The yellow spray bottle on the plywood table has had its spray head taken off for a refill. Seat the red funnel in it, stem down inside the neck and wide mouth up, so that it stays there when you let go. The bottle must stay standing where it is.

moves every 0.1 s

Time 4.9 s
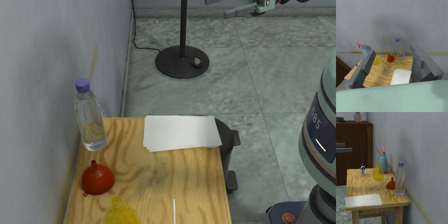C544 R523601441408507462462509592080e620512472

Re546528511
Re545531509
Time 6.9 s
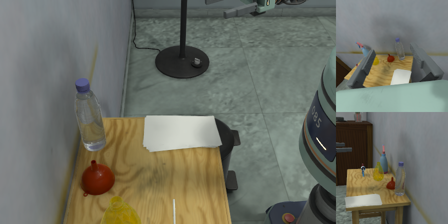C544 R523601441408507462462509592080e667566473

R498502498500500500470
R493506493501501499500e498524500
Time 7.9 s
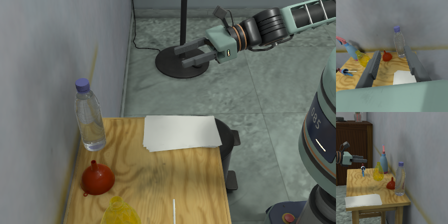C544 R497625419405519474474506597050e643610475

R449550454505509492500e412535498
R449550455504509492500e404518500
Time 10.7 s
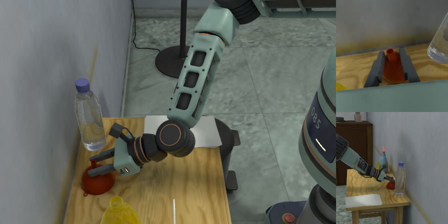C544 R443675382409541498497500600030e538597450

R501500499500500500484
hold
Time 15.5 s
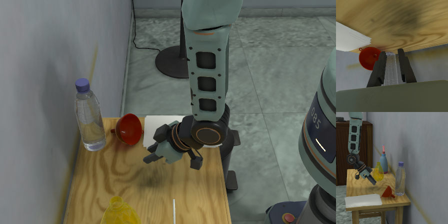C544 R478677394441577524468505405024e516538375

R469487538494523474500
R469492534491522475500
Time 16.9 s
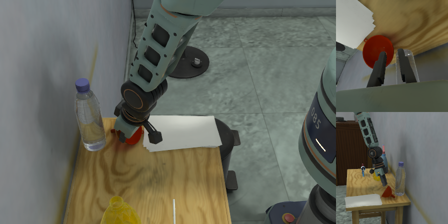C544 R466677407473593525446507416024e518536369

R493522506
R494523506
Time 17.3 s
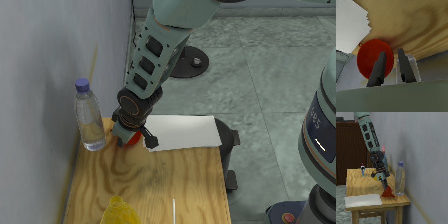C544 R464684409474593525446507416024e516543371

R498508502
hold
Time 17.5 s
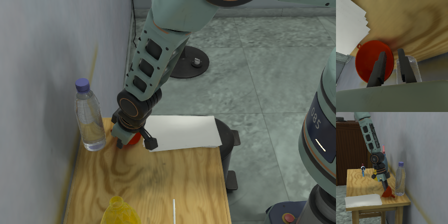C544 R463685409474593525446507416024e515544371

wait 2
R500499500500500500483
hold
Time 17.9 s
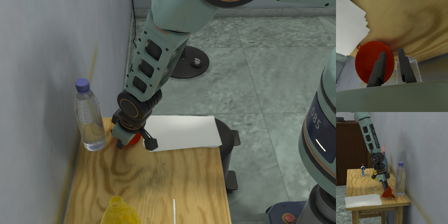C544 R463686410474593525446507416024e515545372

hold
hold
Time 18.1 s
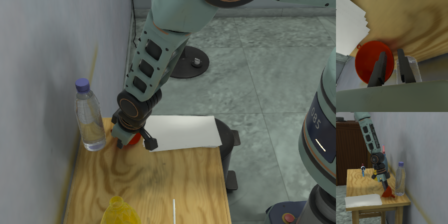C544 R463685410474593525446507416022e515545372

hold
R501500500500500500497
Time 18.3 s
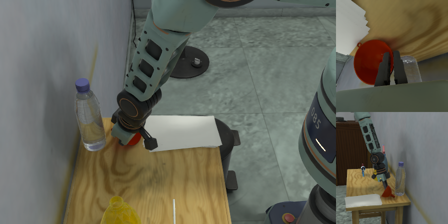C544 R463685410474593525446507416007e515545371

hold
hold
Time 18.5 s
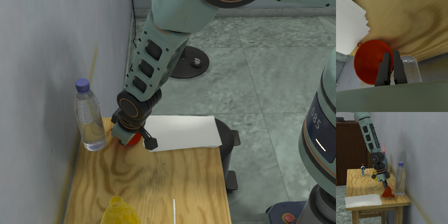C544 R463685410474593525446508416006e515545371

hold
hold
R502498499
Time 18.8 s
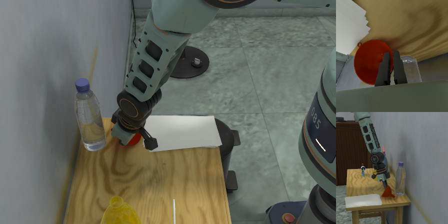C544 R463685410474593525446508416006e515545371

R504493498499501500500
R508483492496504501500
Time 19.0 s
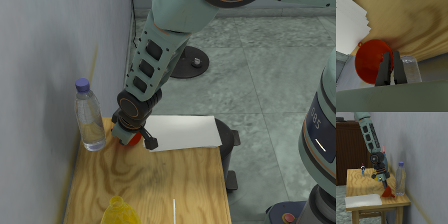C544 R464684409474593525446508416006e515544370

R510473484492508502500
R509462474486515504500
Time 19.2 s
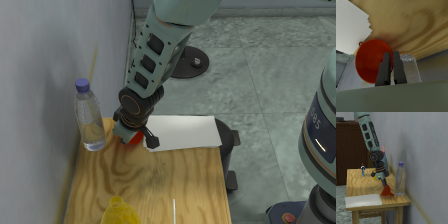C544 R465683408474594524445506417005e516540372

R507454464481520504500
R504451456477525503500
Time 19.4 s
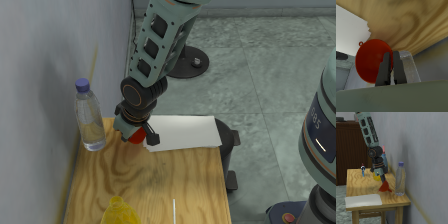C544 R466675403474595517436496423005e518532375

R501449450475527502500
R498450447474527500500
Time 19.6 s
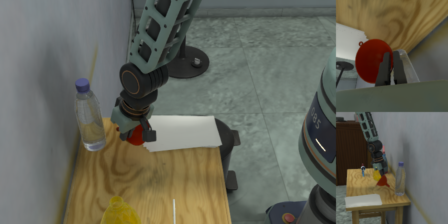C544 R466667395474596508426485435005e522524377

R496451444473527499500
R495452443471527497500
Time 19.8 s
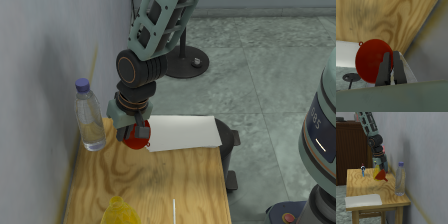C544 R466659386474597498417477449005e525517377

R494453443470527496500
R493455444470527494500
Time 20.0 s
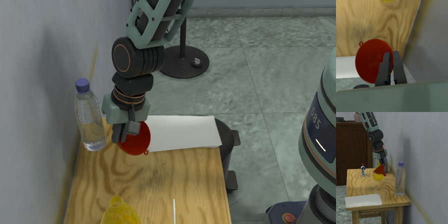C544 R465651377474596487410471467005e528512378

R492458443469527492500
R491462444468526489500
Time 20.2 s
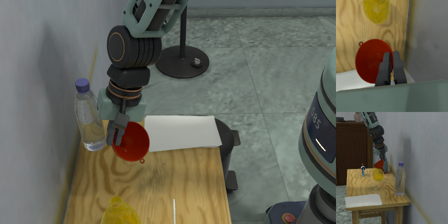C544 R463644368474593475406470486005e530509378

R491466445467526486500
R490472449467526483500
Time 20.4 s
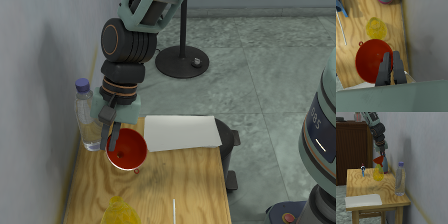C544 R462639359476589462403475504005e531508379

R491480452468525481500
R492490459471522481500e487518507
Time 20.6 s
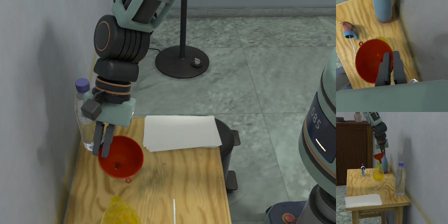C544 R460635351478583450403487522005e530509380

R493499467475518482500
R496505478483512487500
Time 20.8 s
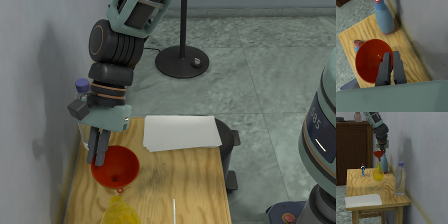C544 R459634346480577440406501534005e528512381

R498507486490507491500
R500505493495503496500
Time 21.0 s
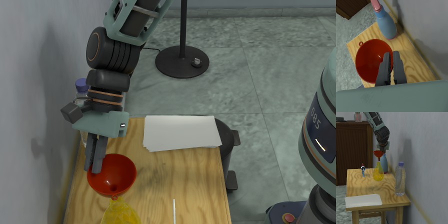C544 R458635343481574435408510538005e526515382

hold
R500501499
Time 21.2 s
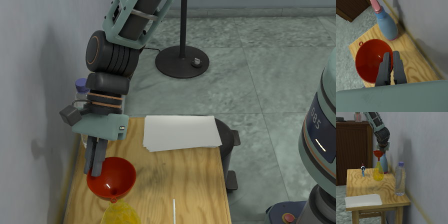C544 R458636342481573434409512539005e525516382

hold
hold
R500500501500501500500
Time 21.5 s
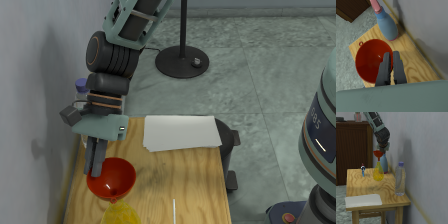C544 R458636342481572434409512539005e525516382

R501501501500502499500
R501504502500502498500
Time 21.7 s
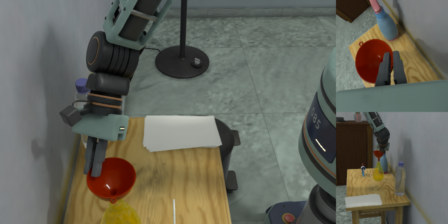C544 R458636342481573434409512539005e525516383

R501507502500503497500
R501511502
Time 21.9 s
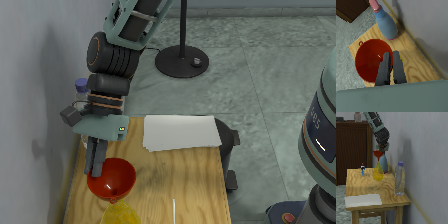C544 R458637342481573434410513541005e525517382

R501514501
R501516500
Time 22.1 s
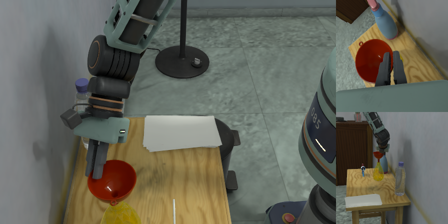C544 R458639342481573434410514542005e524518383

R500517500
R500515500
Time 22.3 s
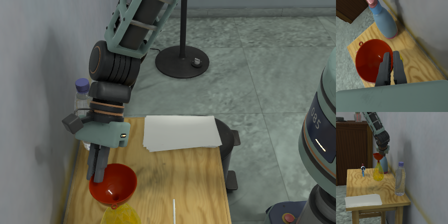C544 R458642342481573434410515542005e523520383

R500513500
R500509500
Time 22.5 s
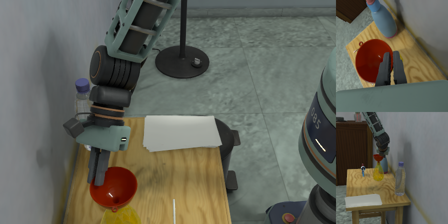C544 R458644342481573434410515542005e522522383

R500506500500500500516
hold
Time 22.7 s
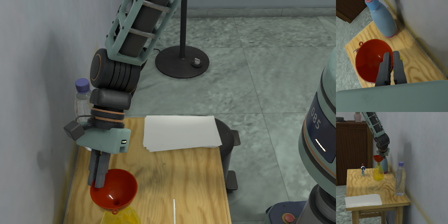C544 R458646342481573434410514542005e522523383

hold
hold
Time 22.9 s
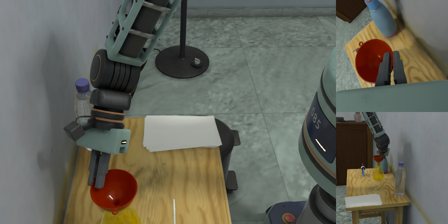C544 R458646342481573434410515542005e522523383

hold
hold
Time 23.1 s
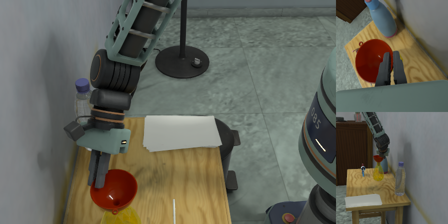C544 R458646342481573434410515542010e522523383

hold
hold
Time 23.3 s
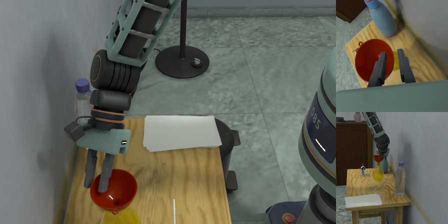C544 R458646342481573434410515542022e521523383

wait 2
R501497502
R501494505
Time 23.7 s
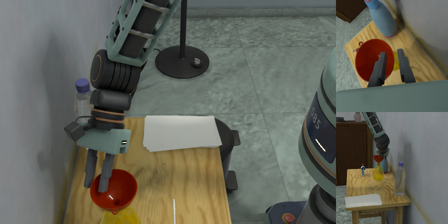C544 R458646343481573434410515542022e522523383

R503487512
R505479518500500500540
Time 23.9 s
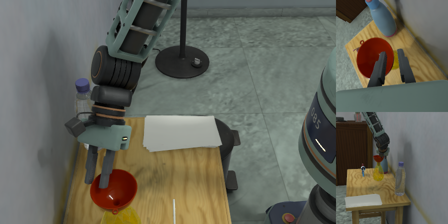C544 R459644344481573434410515542022e522522384

R507469524500500500540
R508462528500500500540
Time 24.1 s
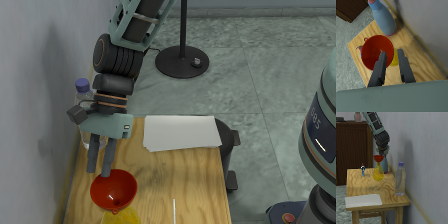C544 R460639348481573434410515542022e524518385

R508457530500500500540
R508456529500500500540
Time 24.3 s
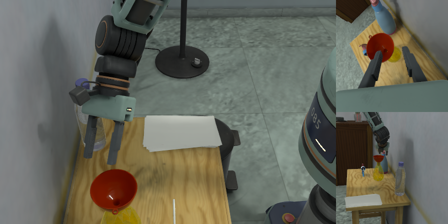C544 R461634352481573434410514542043e527513387

R506462523500500500537
R505471516
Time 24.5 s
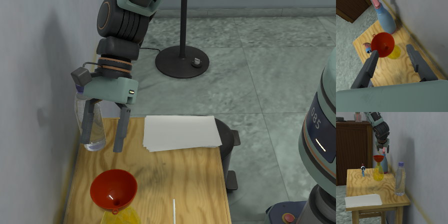C544 R462626357481573434410514542066e530508389

R502483510
hold
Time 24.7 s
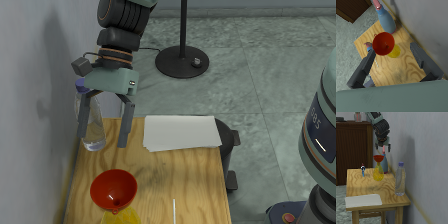C544 R463624358481573434410514542080e532506390

hold
hold
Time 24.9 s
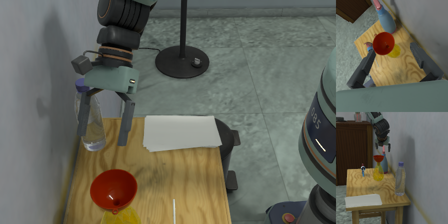C544 R463623359481573434410514542080e533505390

hold
hold
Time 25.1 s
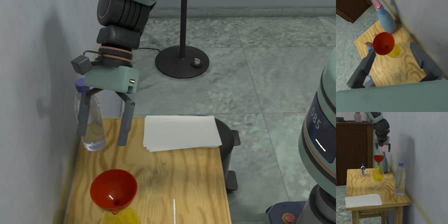C544 R463623359481573434410514542080e533505390

hold
hold
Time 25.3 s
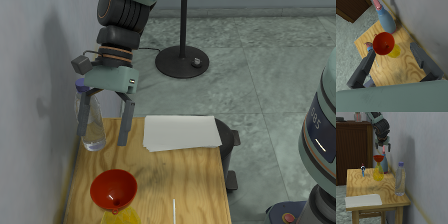C544 R463623358481573434410514542080e533505390

hold
hold
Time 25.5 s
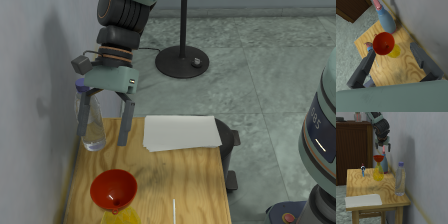C544 R463623358481573434410514542080e533505390

done
